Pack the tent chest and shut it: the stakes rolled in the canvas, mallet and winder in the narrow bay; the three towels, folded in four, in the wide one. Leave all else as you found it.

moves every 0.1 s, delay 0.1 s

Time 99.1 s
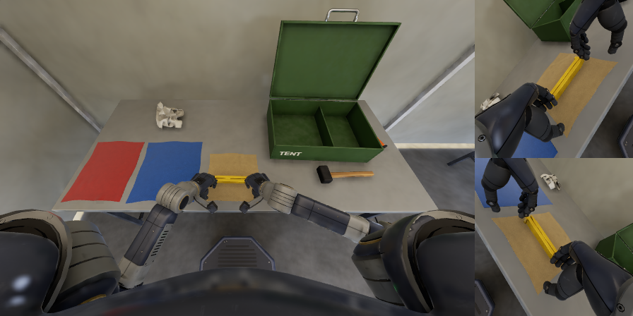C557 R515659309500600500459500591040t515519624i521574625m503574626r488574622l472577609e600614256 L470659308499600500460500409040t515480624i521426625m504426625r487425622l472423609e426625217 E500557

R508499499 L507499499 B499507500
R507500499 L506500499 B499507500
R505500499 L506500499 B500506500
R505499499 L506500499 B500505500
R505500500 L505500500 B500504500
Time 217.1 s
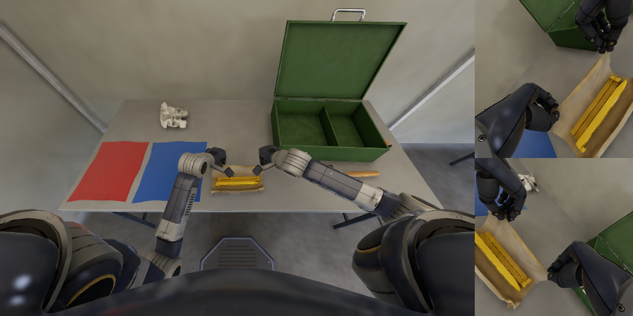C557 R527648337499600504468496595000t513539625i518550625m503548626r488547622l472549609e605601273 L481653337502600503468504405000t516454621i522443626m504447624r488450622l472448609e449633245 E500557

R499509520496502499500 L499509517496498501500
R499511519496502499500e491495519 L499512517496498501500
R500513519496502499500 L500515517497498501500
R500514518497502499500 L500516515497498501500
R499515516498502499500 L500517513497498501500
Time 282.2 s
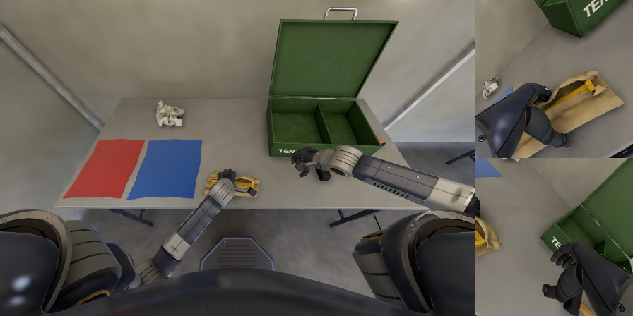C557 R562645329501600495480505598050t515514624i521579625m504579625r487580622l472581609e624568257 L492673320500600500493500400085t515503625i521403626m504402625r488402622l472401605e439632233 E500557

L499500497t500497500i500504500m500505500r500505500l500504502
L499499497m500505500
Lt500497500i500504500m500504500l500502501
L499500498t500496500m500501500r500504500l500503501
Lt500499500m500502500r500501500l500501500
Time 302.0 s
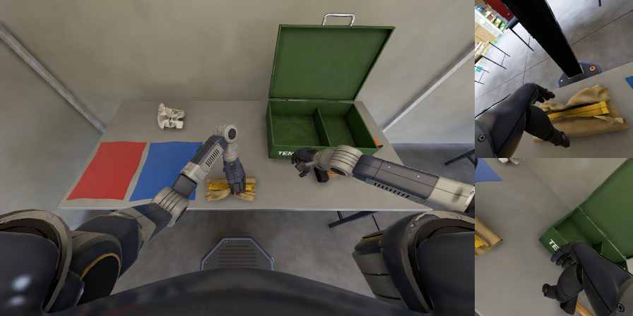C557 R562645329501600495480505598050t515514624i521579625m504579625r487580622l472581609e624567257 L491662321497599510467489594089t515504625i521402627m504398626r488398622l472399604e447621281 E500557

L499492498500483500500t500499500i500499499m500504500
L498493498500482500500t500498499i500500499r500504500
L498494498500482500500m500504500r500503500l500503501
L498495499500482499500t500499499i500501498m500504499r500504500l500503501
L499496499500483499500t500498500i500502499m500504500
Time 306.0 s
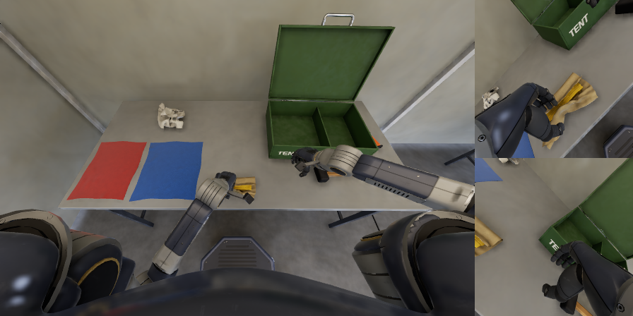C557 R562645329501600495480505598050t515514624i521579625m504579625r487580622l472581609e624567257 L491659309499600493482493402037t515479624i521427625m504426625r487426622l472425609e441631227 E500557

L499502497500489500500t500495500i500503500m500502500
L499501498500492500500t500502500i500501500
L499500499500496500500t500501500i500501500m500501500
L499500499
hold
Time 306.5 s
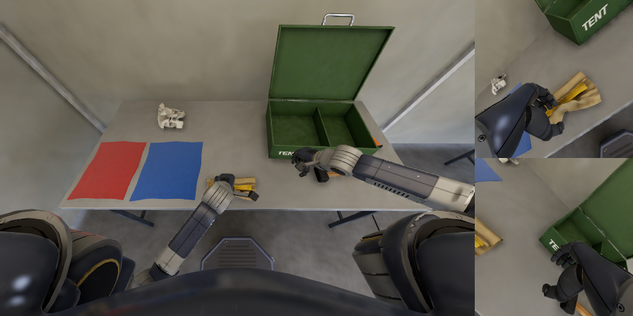C557 R562645329501600495480505598050t515514624i521579625m504579625r487580622l472581609e624567257 L491660308500600493494493400036t515479624i521428625m504428625r487427622l472425609e441631228 E500557

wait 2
L500500500 B499500500
L500500502 B497500500
L500499504 B495501500
L500499506 B494501500
L500499507 B492502500
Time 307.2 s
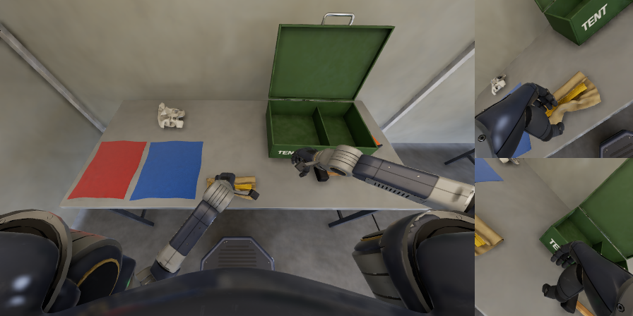C557 R562645329501600495480505598050t515514624i521579625m504579625r487580622l472581609e624567257 L491660310500600493494493400036t515479624i521428625m504428625r487427622l472425609e441632229 E500557

L500500509 B490502500
L501500511 B488502500
L501499512 B487502500
L502499513 B486502500
L502499514 B485502500
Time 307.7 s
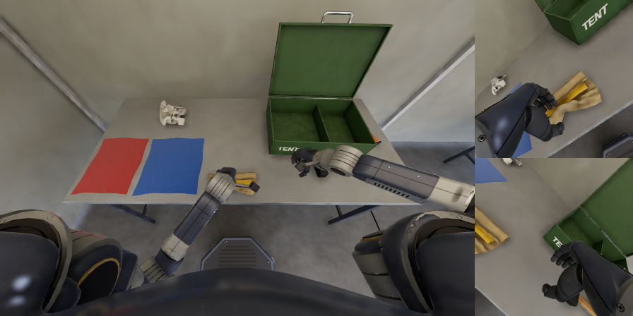C557 R562645329501600495480505598050t515514624i521579625m504579625r487580622l472581609e624567257 L492660317500600493494493400036t515479624i521428625m504428625r487427622l472425609e443633237 E500557

L501500515 B485503500
L501500515 B485503500
L501499515 B484502500
L501499515 B484502500
L502499514 B485503500
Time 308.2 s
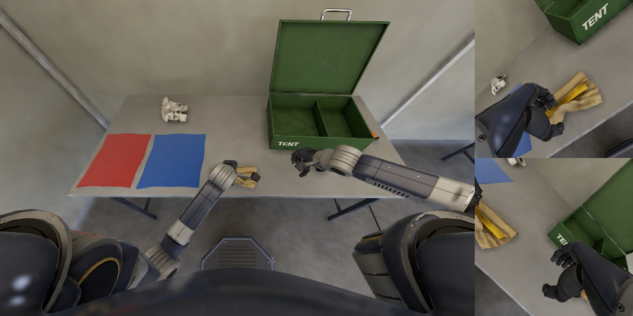C557 R562645329501600495480505598050t515514624i521579625m504579625r487580622l472581609e625567258 L493660325500600493494493400036t515479624i521428625m504428625r487427622l472425609e444633244 E500557

L502499514 B486503500
L501500514 B486502500
L501500512 B487502500
L501499509 B489502500
L500499508 B491502500
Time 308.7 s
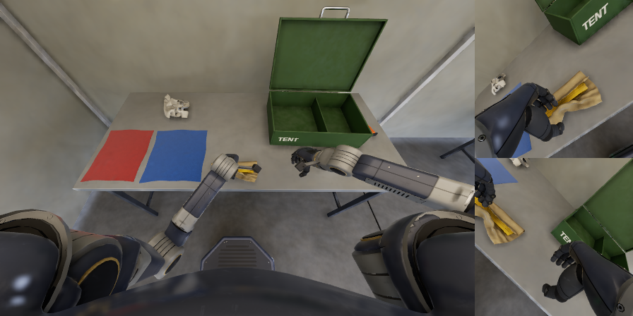C557 R562645329501600495480505598050t515514624i521579625m504579625r487580622l472581609e624567258 L495660332500600493494493400036t515479624i521428625m504428625r487427622l472425609e446632252 E500557

L500500507 B492501500
L500500506 B494501500
L500499503 B496501500
L500500501
L499500500
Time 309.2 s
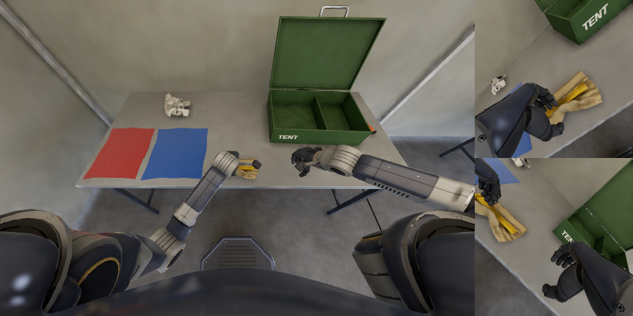C557 R562645329501600495480505598050t515514624i521579625m504579625r487580622l472581609e624567258 L495660336500600493494493400036t515479624i521428625m504428625r487427622l472425609e446632255 E500557

hold
hold
hold
hold
L500502501505500500500t500497500i500501500m500501500r500501500l500502500
L502505504510499499500t500492499i500503500m500502500r500502500l500503500
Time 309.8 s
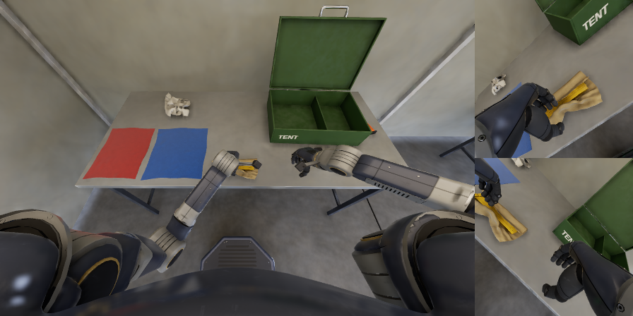C557 R562645329501600495480505598050t515514624i521579625m504579625r487580622l472581609e624567257 L495660336500600494494494400036t515479624i521428625m504428625r487427622l472425609e446632254 E500557

L503507505514498499500t500497500i500501500m500501500
L503508506516498499500t501492498i500505499m500503499r500503500l501503500
L504510507516499499500t500499500i500501500m500501500
L504511507516499499500t500494499i500504500m500502500r500502500l500502500
L503511506516499499500t500502501i500499501m500500501l500501500
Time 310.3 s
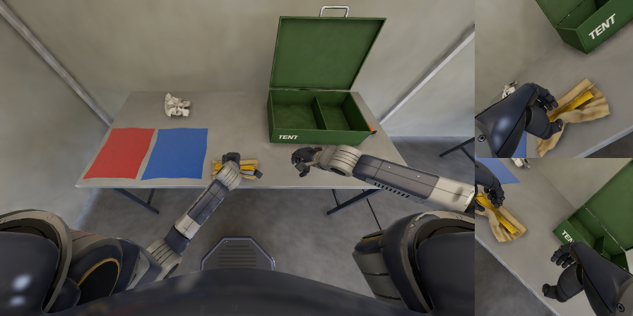C557 R562645329501600495480505598050t515514624i521579625m504579625r487580622l472581609e624567257 L497665341501598521497521402025t516471623i521432625m504430625r487431622l473429609e444633244 E500557

L503512505514499500500t500495499i500503499m500502499r500501500l500501500
L502512504511499500500t500502501i500501500m500501500
L501511502508499499500t500503501i500500501m500502500
L500511501506500499500i500499501
L499512500504500500500
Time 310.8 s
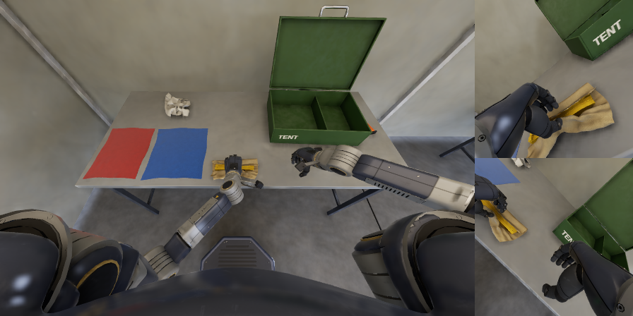C557 R562645329501600495480505598050t515514624i521579625m504579625r487580622l472581609e624567257 L499671344501591541498541409024t515472624i521433626m504432625r487432622l473430609e443633241 E500557

L498511499502500500500
L499508499
L499505499
L499503499
L499502500
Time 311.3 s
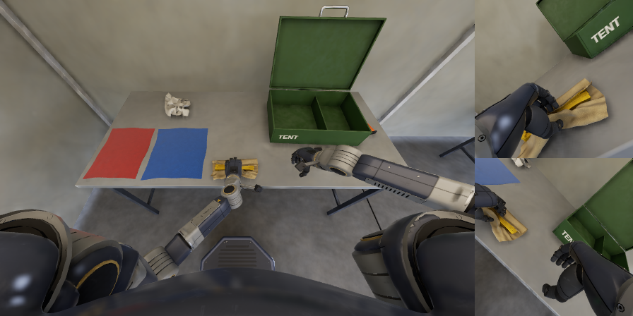C557 R562645329501600495480505598050t515514624i521579625m504579625r487580622l472581609e624567257 L499676344501590543498543410025t515473625i521433626m504433625r487432622l473430609e443633241 E500557

hold
L499501499
Lt499502500
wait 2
L499500497t500503500
L498500495
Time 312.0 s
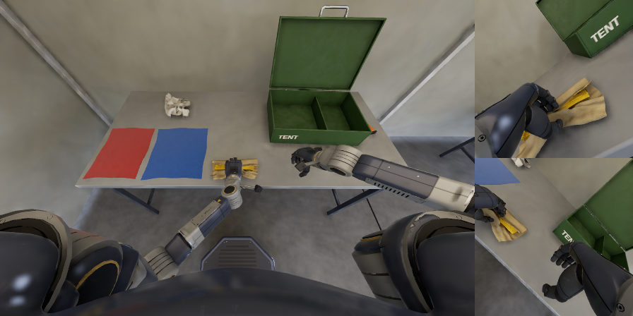C557 R562645329501600495480505598050t515514624i521579625m504579625r487580622l472581609e624567257 L499676344501590543498543410024t515472624i521433626m504433625r487432622l473430609e443633241 E500557

L498500493t500504501
L498500492
L498500491499500500500
L498501490
L498501490499500500500t499504501
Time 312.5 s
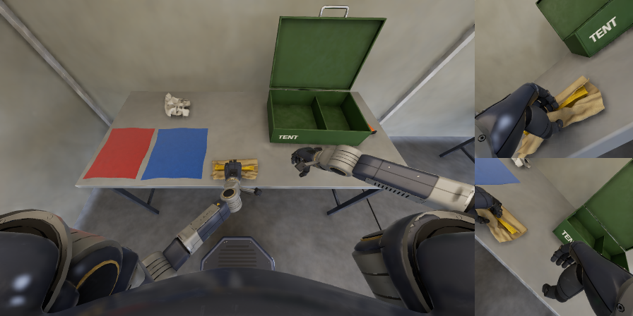C557 R562645329501600495480505598050t515514624i521579625m504579625r487580622l472581609e624567257 L498676340501591543498543410025t515473624i521433626m504433625r487432622l473430609e443633237 E500557

L498501490499500500500
L498501491499500500500
L498501492499500500500t500505501
L499501493
L499501494t500505500
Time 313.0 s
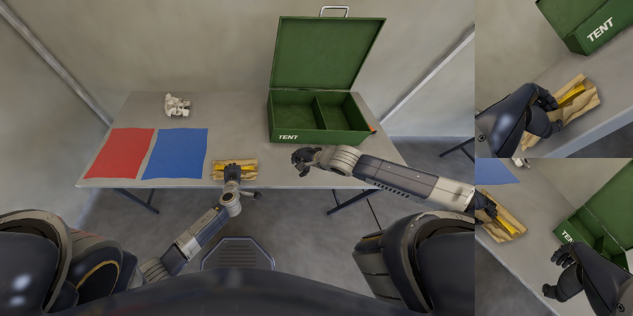C557 R562645329501600495480505598050t515514624i521579625m504579625r487580622l472581609e624567257 L498676336501591541498541409025t515473624i521433626m504433625r487432622l473430609e442632234 E500557

Lt500506500
L499501498
hold
Lt500505501
L499501499499500500500
L499498499496500500500
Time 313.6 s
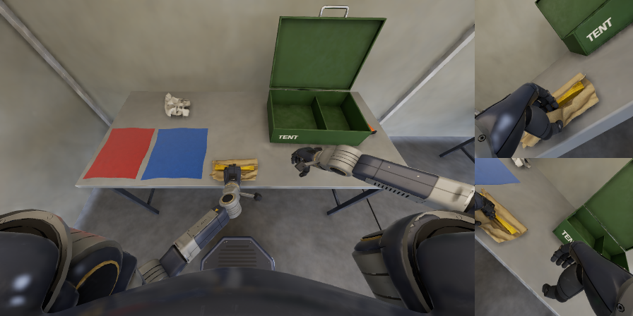C557 R562645329501600495480505598050t515514624i521579625m504579625r487580622l472581609e624567257 L498676335501591540498540409026t515474624i521433626m504433625r487432622l473430609e442632233 E500557

L498495499492500500500
L498495498489500500500t500503501
L498496497487500500500t500498500
L497497496486500501500t500496500
L497499495485500501500
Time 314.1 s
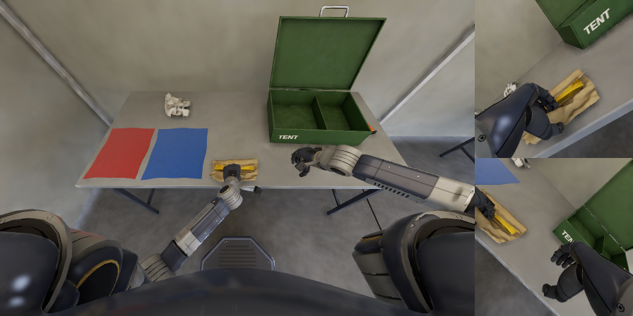C557 R562645329501600495480505598050t515514624i521579625m504579625r487580622l472581609e624567257 L497675334501597523498523403029t515477625i521433626m504433625r487432622l473430609e443633236 E500557

L498500496484500500500
L498502498484500500500
L499504499486500500500
L499506500488500500500
L499505499493500500500
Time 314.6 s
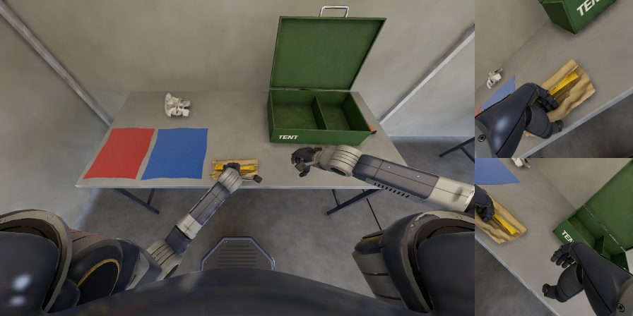C557 R562645329501600495480505598050t515514624i521579625m504579625r487580622l472581609e624567257 L496677331500600493498493400026t515474625i521433626m504433625r487432622l473430609e445633248 E500557

L499503497
L499502493
L499501490i500499500m500499500
L499501487
L499501486r500499500l500499500
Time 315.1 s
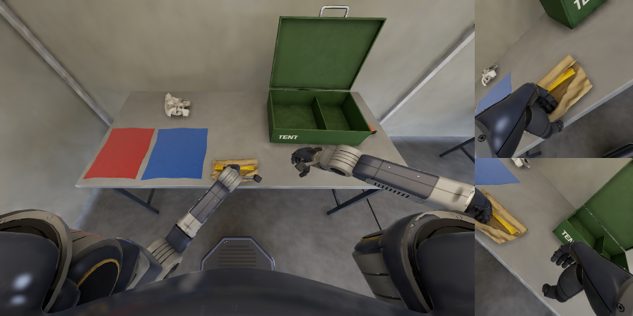C557 R562645329501600495480505598050t515514624i521579625m504579625r487580622l472581609e624567257 L496677328500600492498492400027t515474625i521432626m504432625r487432622l473430609e445633246 E500557

L499501485i500499499
L499501484
L499501486
L499501489i500501500
L499501493
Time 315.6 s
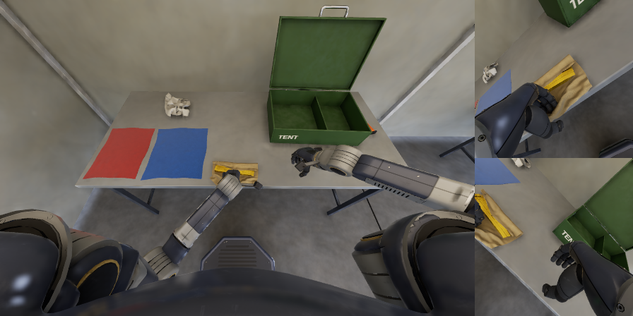C557 R562645329501600495480505598050t515514624i521579625m504579625r487580622l472581609e624567257 L496678321500600492498492400028t515474625i521431625m504432625r487431622l472429609e443633240 E500557

hold
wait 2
L499499498t500502500i500499501m500498501r500498500l500498500
L499498498t500504500i500496501m500495501r500496500l500496500
L499497498t500504499i500495500m500494500
L499496498i500497500m500497500
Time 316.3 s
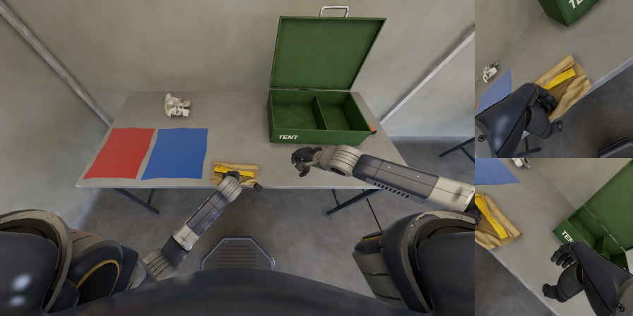C557 R562645329501600495480505598050t515514624i521579625m504579625r487580622l472581609e624567257 L496677320500600491498491400033t515477625i521429626m504429626r487428622l472427609e443633239 E500557

L499496499t500505500i500495500m500496500r500495500l500495500
L498497499i500497500r500496500l500496500
L497497499t500509501i500492500m500492500r500492500l500492500
L497497499t500503500i500498500m500498500r500498500l500498500
L497498499t500510500i500491500m500491500r500491500l500491500
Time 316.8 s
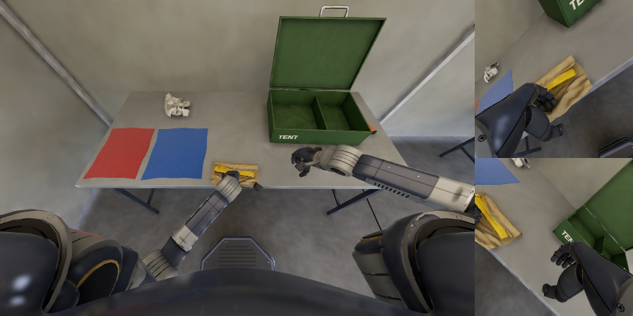C557 R562645329501600495480505598050t515514624i521579625m504579625r487580622l472581609e624567257 L496676320500600491498491400045t515483625i521423626m504423626r487423622l472421610e443633239 E500557

L496498499t500502500i500498500m500498500r500498500l500498500
L496498499t500510500i500490500m500490500r500490500l501494499
L496499499t501503500i500497500m500497500r500497500l500498499
L496499499t501511499i500490499m500489499r500489500l500492498
L496499499t500505499i500496499m500496499r500495499l500497500
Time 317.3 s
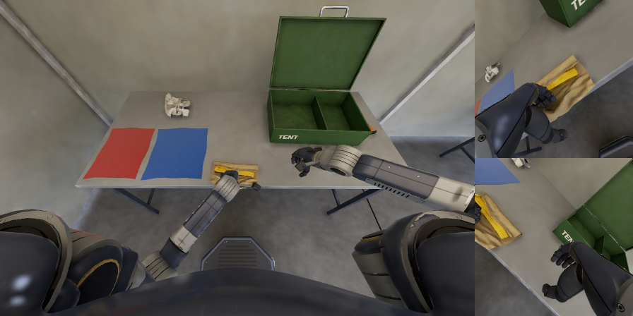C557 R562645329501600495480505598050t515514624i521579625m504579625r487580622l472581609e624567257 L494675320500600491498491400065t515493625i521413626m504413626r487413622l473412609e443633238 E500557

L497500499t500512500i500488500m500488500r500488499l500492497
L497500500t500503500i500497500m500497500r500497500l500496498
L497501500501501500500t500509500i500491500m500490500r500491500l500490495
L497501500i500496500m500495500r500495500l499491496
L497501500501501500500t500509499i500494500m500491500r500492500l499492496
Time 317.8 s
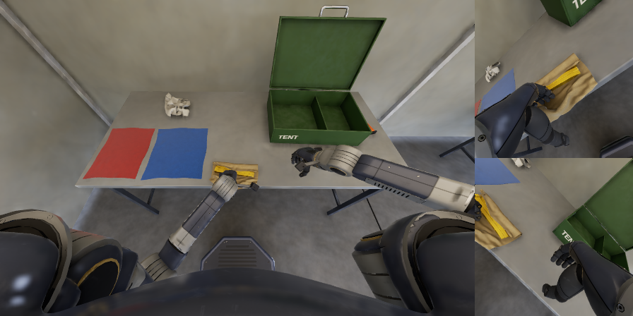C557 R562645329501600495480505598050t515514624i521579625m504579625r487580622l472581609e624567257 L493675320500600492497492400090t515505625i521400626m504401626r487400622l473405607e443633236 E500557

L497501500t500504499i500497499m500496500r500496500l499494497
L498502500t500504499i500496499m500496500r500496500l499495497
L498502500
L499501500
L499502499
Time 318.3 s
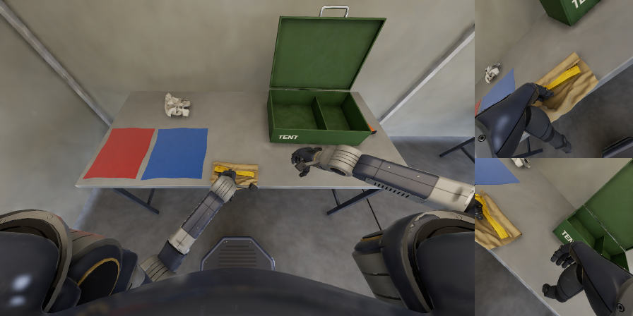C557 R562645329501600495480505598050t515514624i521579625m504579625r487580622l472581609e624567257 L492676321500600493496493400096t515513623i521395624m504394626r487393622l472398604e443633236 E500557

L500502499
L499502499
L499501499
L499502498
L499501497
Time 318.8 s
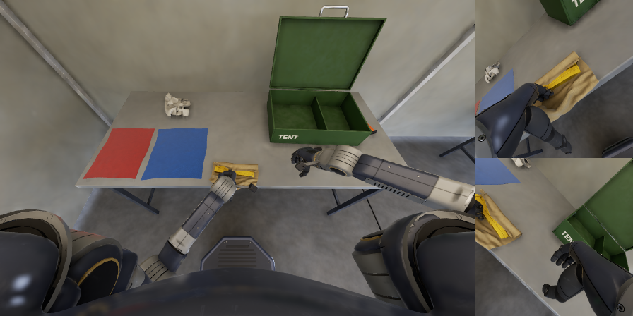C557 R562645329501600495480505598050t515514624i521579625m504579625r487580622l472581609e624567257 L492677321500600493496493400096t515513623i521394624m504394626r487393622l472398604e443632236 E500557

L499501494500500500500m501500500
L499501491
L500501488
L500500486499499500500m500502500
L500500486m500503500
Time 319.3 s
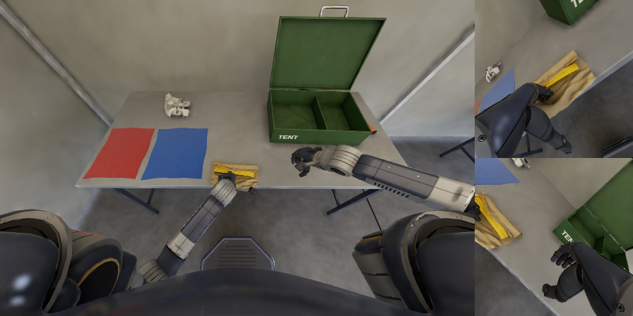C557 R562645329501600495480505598050t515514624i521579625m504579625r487580622l472581609e624567257 L492677317500600494497494400096t515513623i521394624m504392625r487393622l472398604e442632232 E500557

L500501488
L499500490
L499500494m500503501
hold
hold
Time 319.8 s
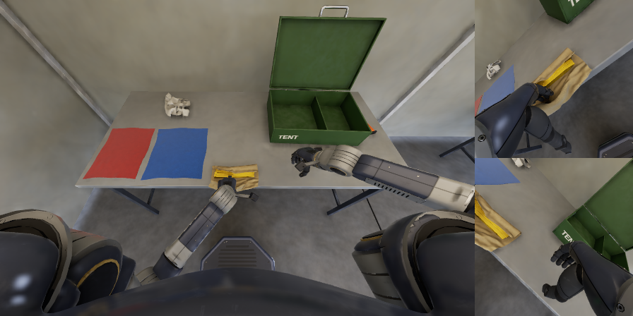C557 R562645329501600495480505598050t515514624i521579625m504579625r487580622l472581609e624567257 L492677313500600493497493400096t515513623i521394624m504393625r487393622l472398604e441631229 E500557

hold
L499499499500499500500m500503501
L499497498501500500500
L499495498502500500500m499502501
L499495499502500499500t500499500m500499500
L500496499504500499500
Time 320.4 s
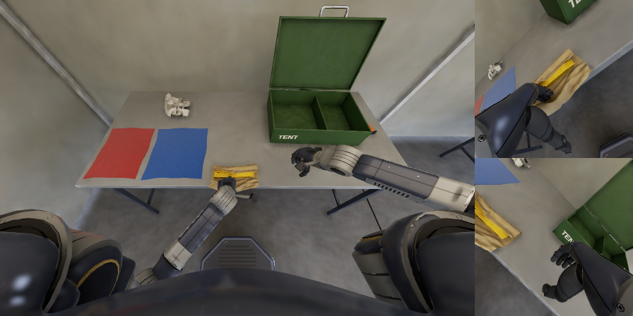C557 R562645329501600495480505598050t515514624i521579625m504579625r487580622l472581609e624567257 L492676312500600494498494400096t515513623i521394624m504396626r487393622l472398604e441631228 E500557

L500498498506500500500t500499500i500501500m500500499r500501500l500498499
L500500497510499500500
L500501498514499500500t500498501i500503501m500502500r500503500l500499500
L501502497516499500500i500502501
L501503497517499500500t500497501i500503501m500503500r500503500l500502501
